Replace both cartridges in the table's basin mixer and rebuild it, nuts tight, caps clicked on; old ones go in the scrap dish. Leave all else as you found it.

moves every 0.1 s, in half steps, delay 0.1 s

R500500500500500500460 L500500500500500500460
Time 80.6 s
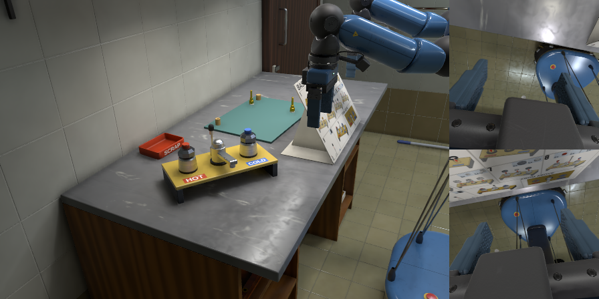C527 R604593569500600500549500587094e680557572 L553593471500600500549500587094e629558477

R518506499500506500460 L508502513500502500460
R547516501500514500460 L520504535500506500460
R573526500500520500500 L534506559500510500500
R591532502500522500500 L545510576500510500500
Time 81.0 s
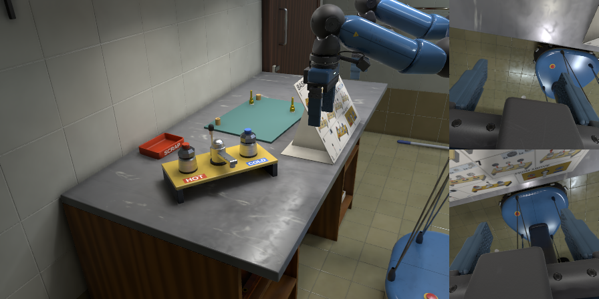C527 R610595569500600500555500583094e685559572 L555594476500600500552500585090e631559478

R585530501500522500500 L550512585500508500460
R565522500500522500500 L548512585500508500467
R536514500500516500500 L546514584502510500500
R512506500500506498460 L546514584502510500500
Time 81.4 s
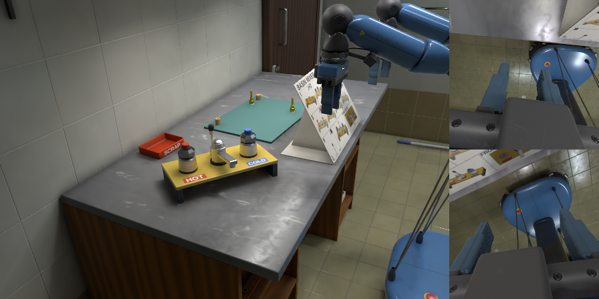C527 R627601569499600500569500572077e704564572 L568597497500600500559501581035e642562483

R500500498500500498460 L544514586502510500500
R498500498500500500473 L544514586500510500500
R500500500 L546512584500508500500
L545510580502508500500
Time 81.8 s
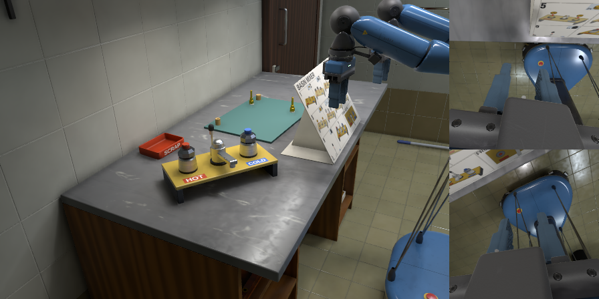C527 R627601569500600500569500572036e704564572 L576599514499600499564501577035e647563485

L539510565502510498500
L528508546502510498500
L515504528502506500500
hold
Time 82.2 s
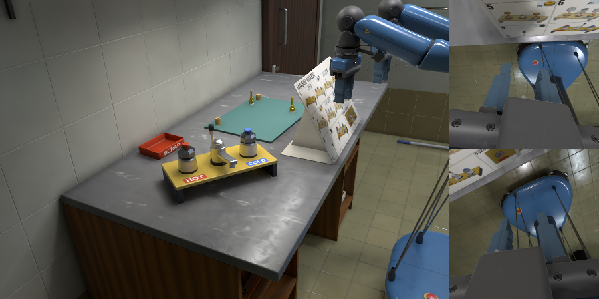C527 R627601569500600500569500572036e704564572 L584601527500600500569500573035e650563487

hold
hold
hold
B500501499
B501505498
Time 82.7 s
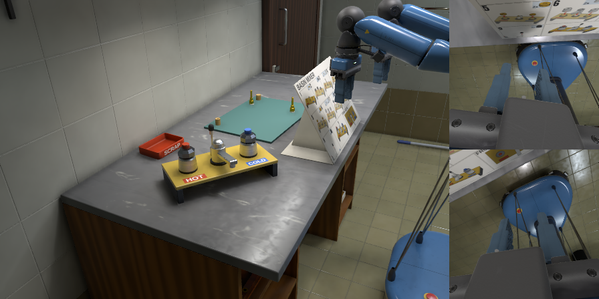C527 R627601569500600500569500572036e704564572 L584601527500600500569500572035e650563487

B501511497
B502517495
B502522493
B503527491
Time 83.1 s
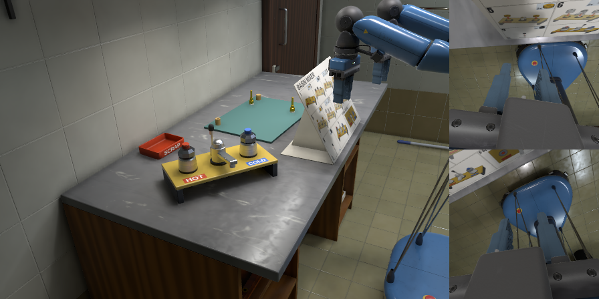C527 R626601567500600500570500572036e702564569 L582601525500600500570500572035e647563484

B503532490
B504536488
B504540487
B505544486
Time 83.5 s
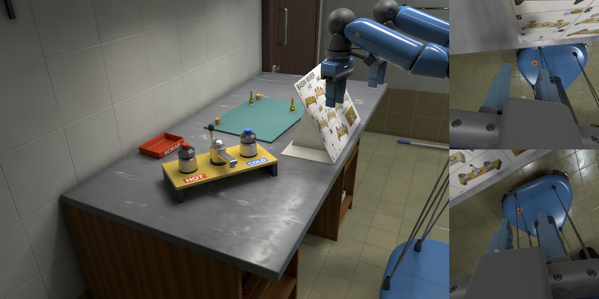C527 R619601558500600500572500569036e696564558 L574601518500600500572500570035e638563475

B506548484
B506552483
B506555482
B506557482
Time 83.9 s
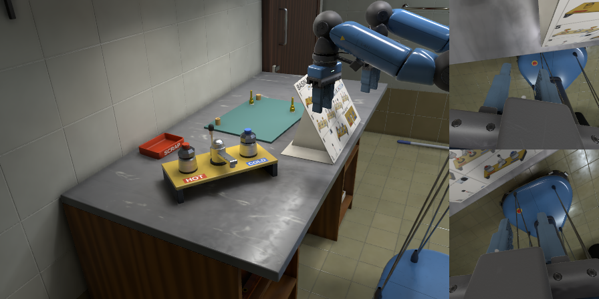C527 R609601545500600500575500566036e685564542 L562601507500600500575500566035e624563461

L500500500 B507559481
B507561480
B508562479
B508563479
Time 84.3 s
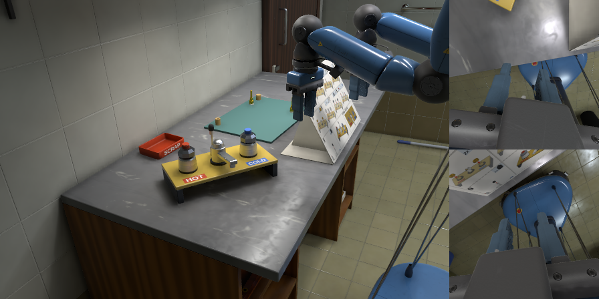C527 R595601530500600500579500561036e671564522 L546601495500600500579500562035e605563445

B507563480
B507563480
B507563480
B507562479
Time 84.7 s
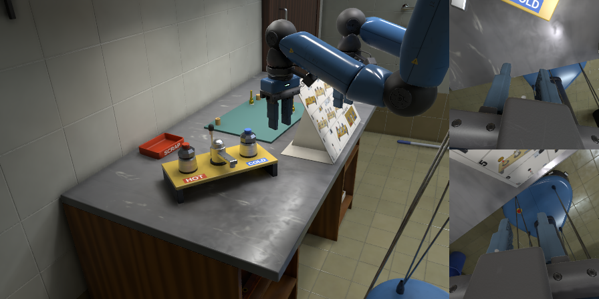C527 R579601514500600500583500556036e655564502 L527601482500600500583500556035e584563429

B507560480
B507559481
B507557482
B506553482
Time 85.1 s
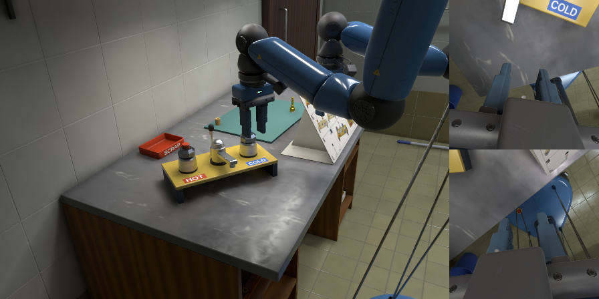C527 R561601499500600500586500550036e634564479 L507601471500600500586500551035e557563412

B506550483
B505547485
B504543487
B504539488
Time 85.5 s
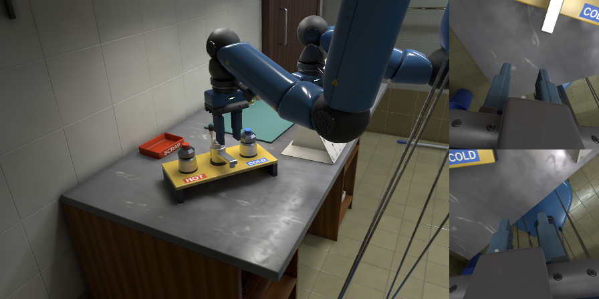C527 R547601489500600500589500546036e620564466 L492601463500600500589500546035e540563402

B504534488
B503530490
B502525492
B502520494
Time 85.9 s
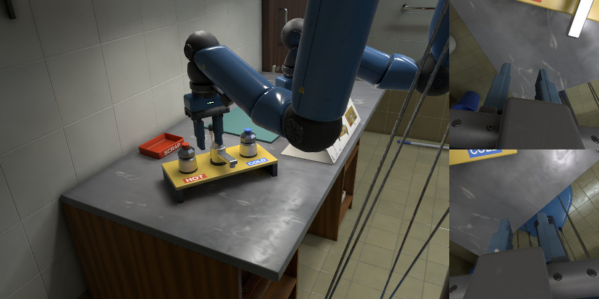C527 R537601482500600500590500543036e610564457 L482602458500600500590500543035e529563396

B502514495
B501509497
hold
hold
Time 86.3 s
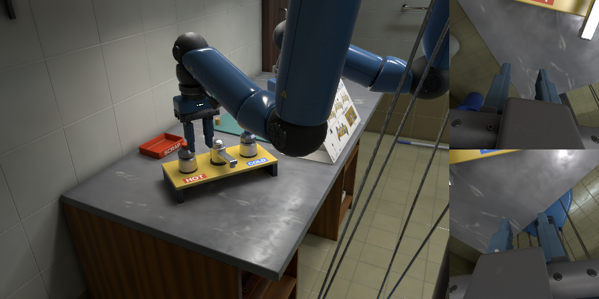C527 R534601479500600500591500542036e607564455 L478601456500600500591500542035e525563395

hold
hold
hold
hold
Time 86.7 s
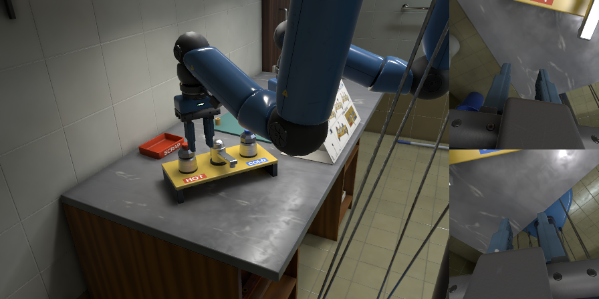C527 R534601480500600500591500542036e607564455 L479601457500600500591500542035e525563395

R483504519 L491506519
R468510540 L481510543
R454516560 L473516565
R445520572 L468520579
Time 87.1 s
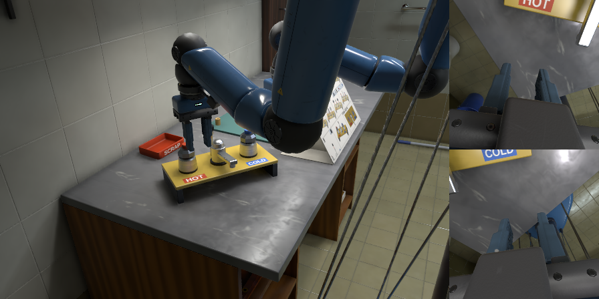C527 R531602484500600500591500542036e603563456 L476602461500600500591500542035e523562398

R441522577 L464522584500502500500
R440520575 L464520581
R444518570 L468518577
R450516564 L472516570
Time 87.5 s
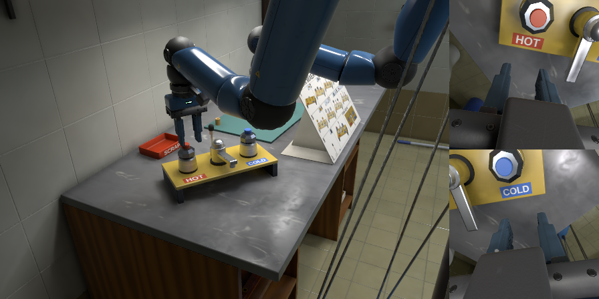C527 R518607500500600500591500542036e589559465 L469607479500600500591500542035e514557413

R460512551 L478512553
R472508535501502502500 L485508537
R487504517 L492502518
hold
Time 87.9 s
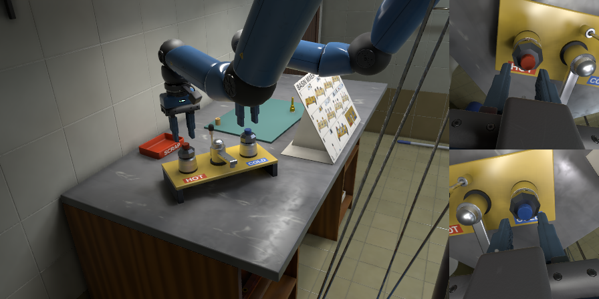C527 R509610511500600500591500541036e579553473 L464611491500600500591500542035e507550424

hold
hold
L500500500
hold
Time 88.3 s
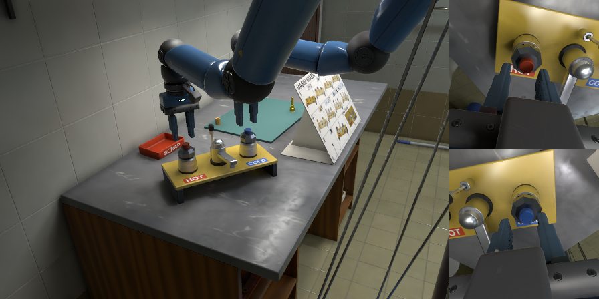C527 R509610512500600500591500541036e579553473 L464610491500600500591500542035e507550424

R500510500 L501506502500502500500
R502526499 L504516502
R506532499 L506528503500502500500
R506530499500502500500 L505534501
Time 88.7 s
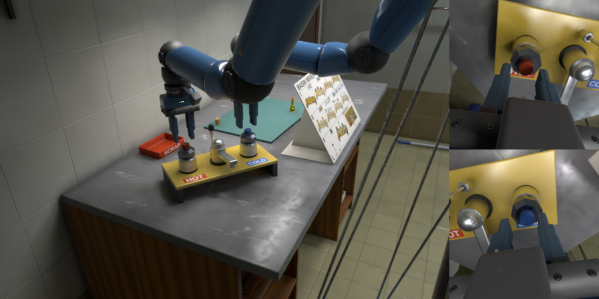C527 R509614512500600500591500541036e579553473 L464613492500600500591500541035e507550425

R503520498 L502528499
R500508500
hold
L500500500
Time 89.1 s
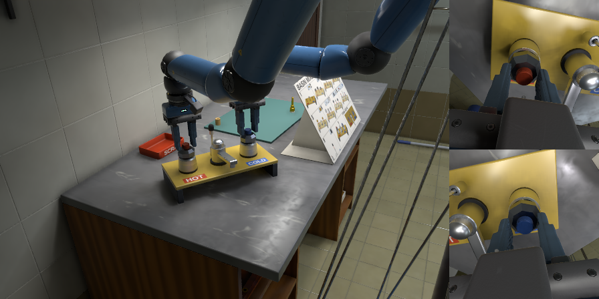C527 R510618512500600500591500540036e579553473 L464618492500600500592500540035e507550425

hold
hold
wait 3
L503498501
hold
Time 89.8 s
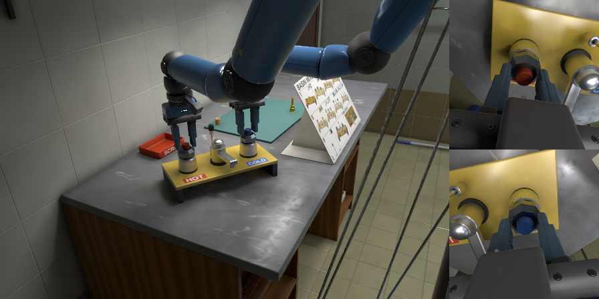C527 R509618512500600500591500540036e579553473 L464618492500600500592500540035e507550425

hold
hold
R500500500500500500464 L499500498500500500465
hold
L500500500
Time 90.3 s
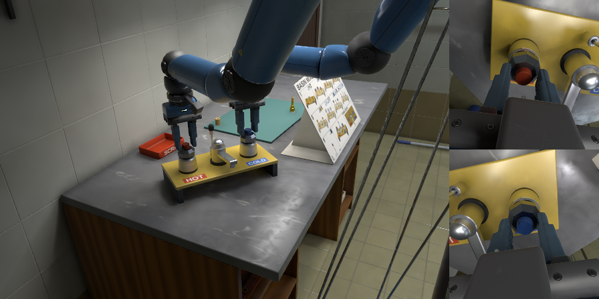C527 R509618512500600500591500540036e579553473 L464618492500600500592500540035e507550425

hold
hold
R499498498
R499492498 L500492500
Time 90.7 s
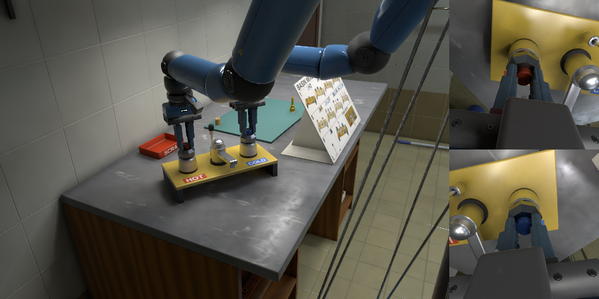C527 R510618512500600500591500540021e579553473 L464618492500600500592500540021e507550425

R499482498 L500482500
R499474498500500500500 L500474500
R499466498 L500466500
R502480496 L502474499
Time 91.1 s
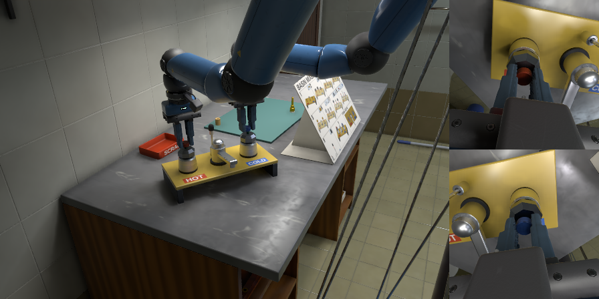C527 R509614512500600500591500540021e579553473 L464614492500600500592500540021e507550425

L502494496
hold
hold
hold
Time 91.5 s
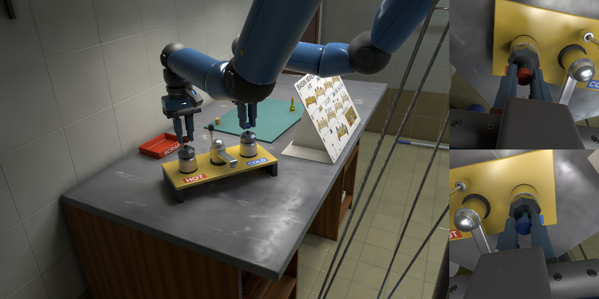C527 R509613512500600500591500540021e579553473 L464613492500600500592500540021e507550424

hold
hold
R503496498 L503498498
hold
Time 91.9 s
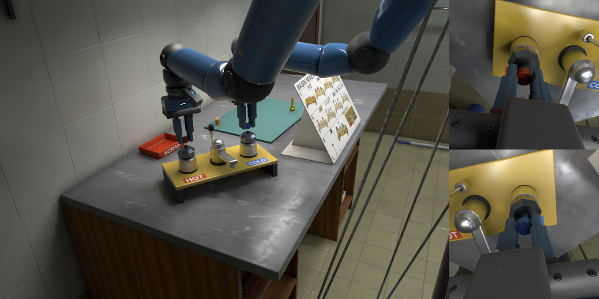C527 R509613512500600500591500540021e579553473 L464613492500600500592500540021e507550425

hold
hold
R509488481 L501488478
R521478457 L504478451
